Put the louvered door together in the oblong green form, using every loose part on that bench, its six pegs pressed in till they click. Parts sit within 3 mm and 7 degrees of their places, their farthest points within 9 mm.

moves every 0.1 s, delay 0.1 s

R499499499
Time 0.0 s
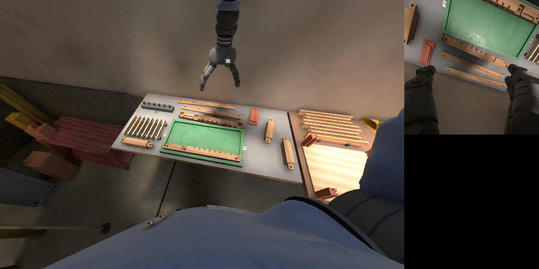C555 R521601398499600500400499491152t500408677i515590678m485590678e614481349 E495554

B500504499
B499515495
B498530490
B497544485
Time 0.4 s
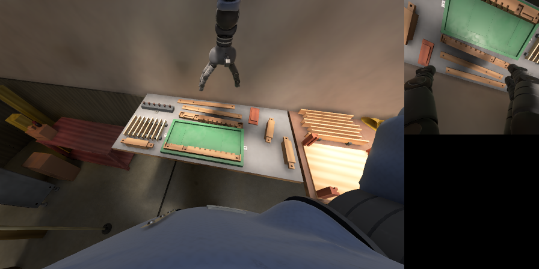C555 R520601398499600500400499491152t500408677i515590678m485590678e613481349 E495554

B496554482
B496559480
B496560480
B497556482
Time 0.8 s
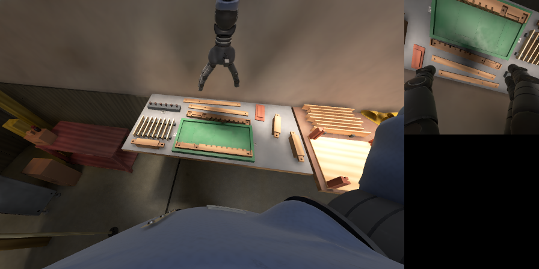C555 R520601398500600500400500491152t500408677i515590678m485590678e615481351 E495554

B497547485
B498535488
B498522493
hold
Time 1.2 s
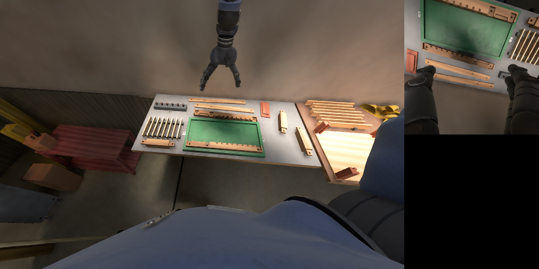C555 R522601398499600500400499491152t500408677i515590678m485590678e617482350 E495554

hold
hold
hold
hold
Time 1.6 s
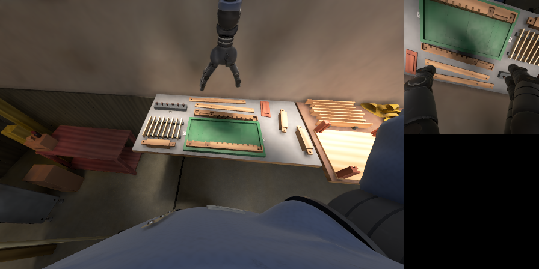C555 R521601398499600500400499491152t500408677i515590678m485590678e614482349 E495554

R496498498 E499500
E487495
E468488
R501499499 E455483
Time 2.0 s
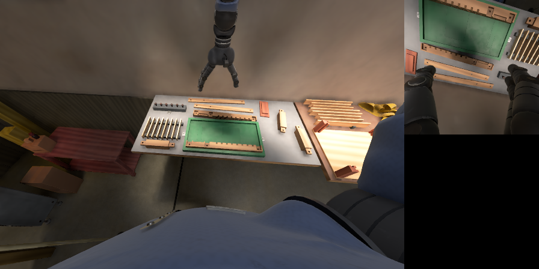C555 R517601398499600500401499489152t500408677i515590678m485590678e611482351 E494554

E460485
hold
hold
hold
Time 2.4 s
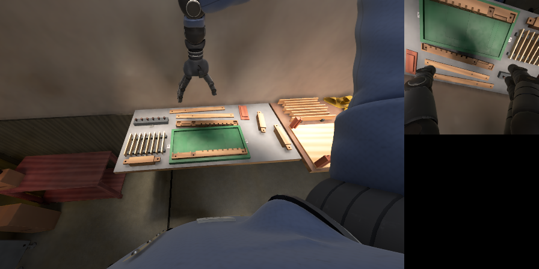C551 R492602398499600500403499474152t500408677i515590678m485590678e592483366 E485551

hold
hold
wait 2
R499496498
R499491498e501495501
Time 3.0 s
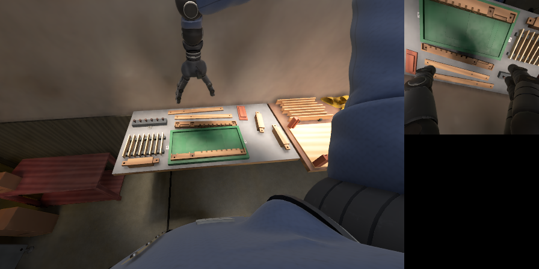C551 R491602398499600500404499473152t500408677i515590678m485590678e591483367 E485550

R499485498e500488502
R499479499e500482502
R499475498e501480501
R499470499e501477499
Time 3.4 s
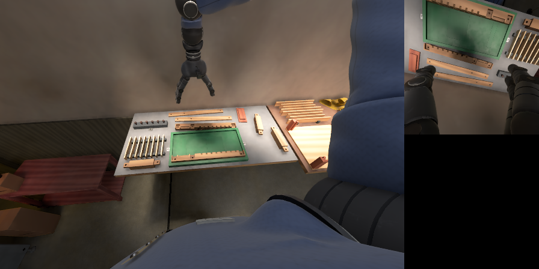C551 R491602398499600500404499473152t500408677i515590678m485590678e591484367 E485550

R499473499e501479500
R499477499e501481501
R499479498e501482502
R499478498e501481501
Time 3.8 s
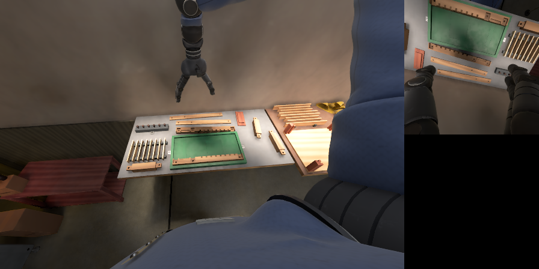C551 R491601398499600500404499473152t500408677i515590678m485590678e591483366 E485550

R499477498e501481501
R499477498e501481501
R499477498e501481501
R499479498e500482502
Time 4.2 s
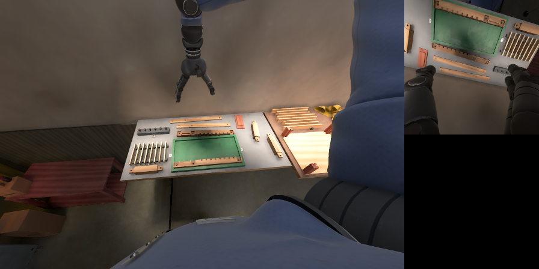C551 R491600398499600500404499473152t500408677i515590678m485590678e591483366 E485550

R499478498e500481502
R499477499e501480501
R499477499e501481501
R499481498e501483502
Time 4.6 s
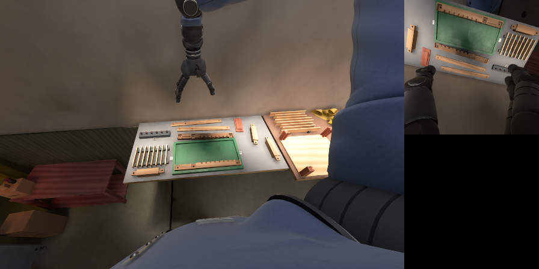C551 R491601398499600500404499473152t500408677i515590678m485590678e591483366 E485550

R499487498e500487503
hold
hold
hold
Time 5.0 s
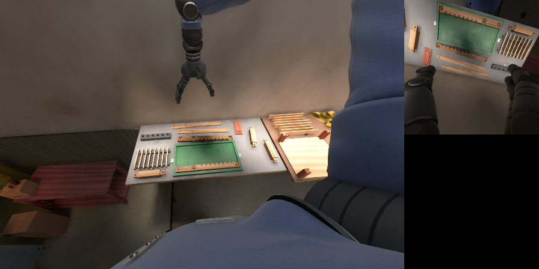C551 R491603398499600500404499473152t500408677i515590678m485590678e591483367 E485550

hold
R499497498
R499498498t500504500i500496500m500496500
R500501498500498500500t500512500i500488500m500488500
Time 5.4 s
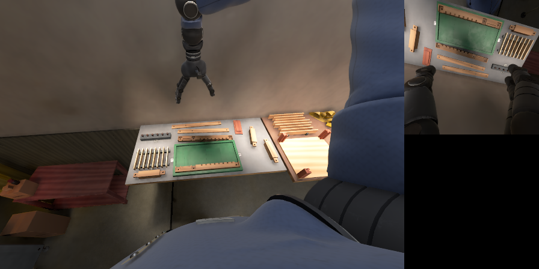C551 R491602398499600500404499473152t500408677i515590678m485590678e591483366 E485550

R501506498500496500500t500511500i500489500m500489500
R502509498500494501500t500510499i500490499m500490499
R502511498500493501500t500507499i500490499m500490499
R503513499500491501500t500506500i500489500m500489500
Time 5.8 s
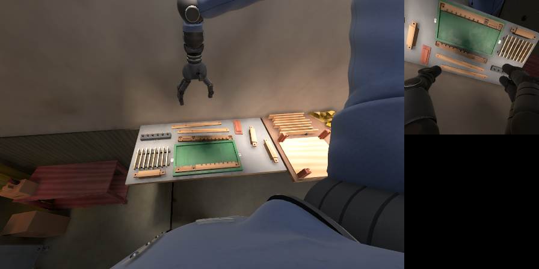C551 R492606398498600500406498467130t500423677i515575678m485575678e592484367 E485550

R503516499500490501500t500506500i500488500m500488500
R503518498499489501500t500507500i500488500m500488500
R503519498499489501500t500508500i500488500m500488500e503511505
R504519498500488501500t500508500i500488500m500488500e504509504
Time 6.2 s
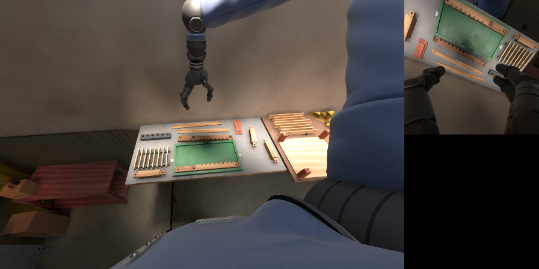C551 R493613398497600499411497454107t500431677i515560678m485560678e593488369 E485550

R504518498500488501500t500508500i500488500m500488500e504510504
R504519498499488501500t500509500i500488500m500488500e505513505
R504519498499489501500t500509500i500488500m500488500e504513505
R504519499499489501500t500510500i500488500m500488500e504513505
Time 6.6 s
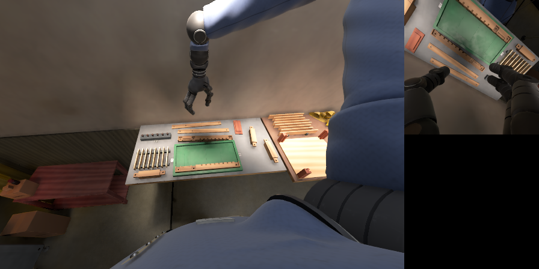C551 R495622398496600497421495439082t500441677i515546678m485546678e594492370 E485550

R504519498499488501500t500510500i500495500m500495500e503513505
R504519498500488501500t500511500i500495500m500495500e503512504
R504519499500488501500t500512500
R504518498499488501500t500502500e506521507
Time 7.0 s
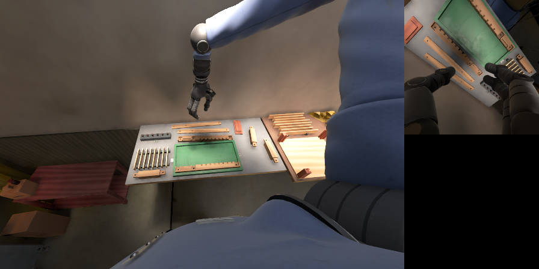C551 R497630398496600495432494427060t500454677i515537678m485537678e595496372 E485550

R504519498499488501500t500509498i500491498m500491498e509528509
R504519499499489501500t500502500i500499500m500499500e508524507
R504520499499489501500t500509499i500495499m500495499
R504519498499488501500t500501501i500504501m500504501
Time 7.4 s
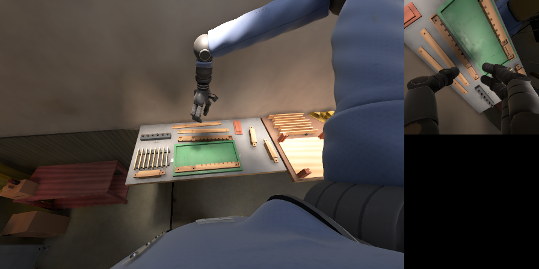C551 R499639398495600493446491416048t500461676i515532677m485532677e597505375 E485550

R504519498499488500500
R503518498499488500500e502519506
R503519498499488501500e504528507
R504520499499489501500e504525506
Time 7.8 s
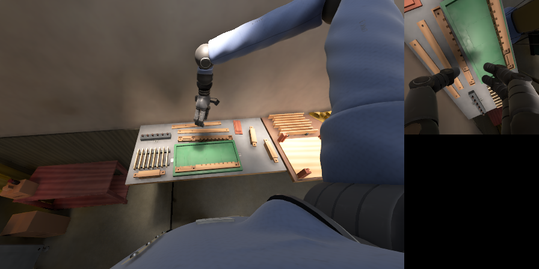C551 R501648397496599490462489408050t500463677i515535678m485535678e597510377 E485550

R505520499499489500500
R504519498499488500500
R503519498499488500500
R503518499499488501500
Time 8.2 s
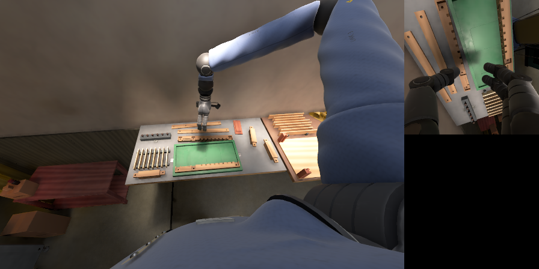C551 R503657397498599488478487403050t500463677i515535678m485535678e596518379 E485550

R503517499500489501500e500518504
R503517498500490500500e504523504
R503516498499491500500e501520504
R502514499499492500500e495514504
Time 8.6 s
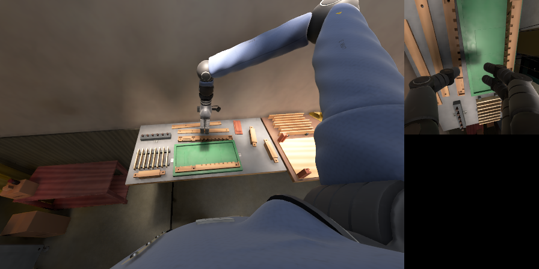C551 R505664397499599486493486401050t500463677i515535678m485535678e596524380 E485550

R500511499500493500500e495509503
R499510498500495500500
R499508498500497500500
R500506499
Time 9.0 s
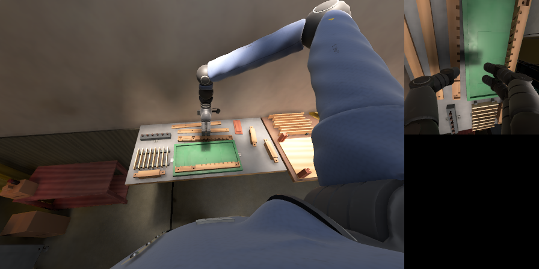C551 R505669397500599485502485401050t500463677i515535678m485535678e595528382 E485550

R500504499
hold
hold
R499499498
hold
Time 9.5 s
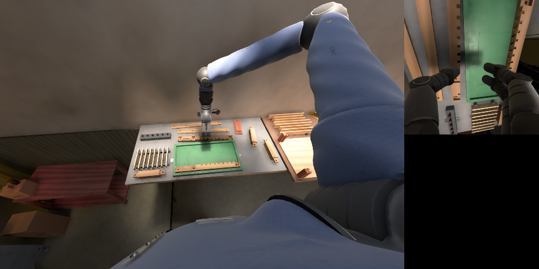C551 R506671397500599485503485401050t500463677i515535678m485535678e594529382 E485550

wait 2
R499498498
R498497498
hold
R499498498
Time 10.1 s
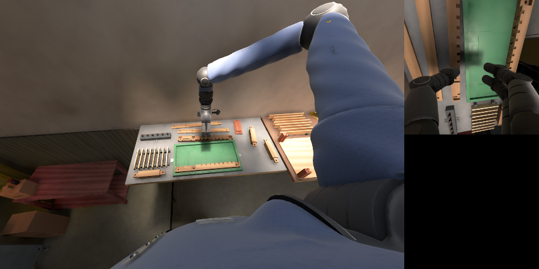C551 R505671397500599485503485401050t500463677i515535678m485535678e594529382 E485550

hold
hold
R500511499
R500525499
R500533498
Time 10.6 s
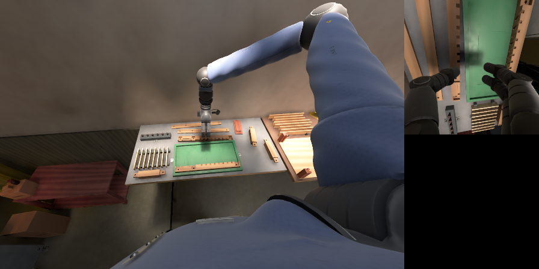C551 R505672397500599486503486401050t500463677i515535678m485535678e594530382 E485550

R499533499e492521505
R500532499e493520504
R500529499e493519504
R500523498e497519502
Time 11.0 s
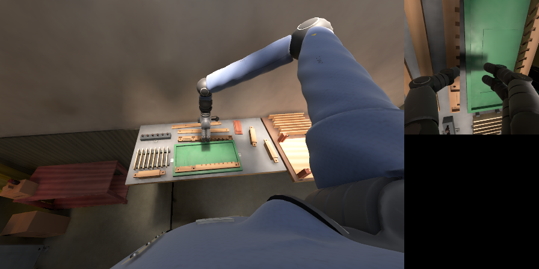C551 R506687397501599485503485401050t500463677i515535678m485535678e590539384 E485550

R499514499e497512502
R500511499
R498505504
R499506506
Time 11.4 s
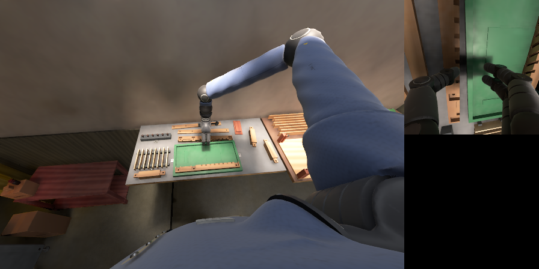C551 R506696397500599485503485401050t500463677i515535678m485535678e589545385 E485550

R498498512
R499490509
R499480502
R500475498
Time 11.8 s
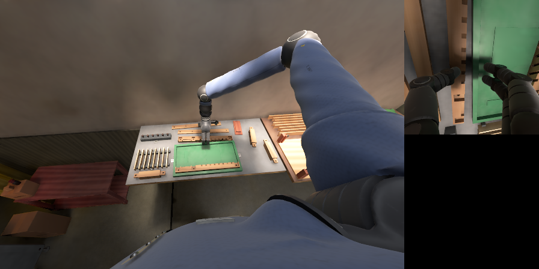C551 R506697401500599485503485401050t500463677i515535678m485535678e588546385 E485550

R500477496
R500485497
hold
hold
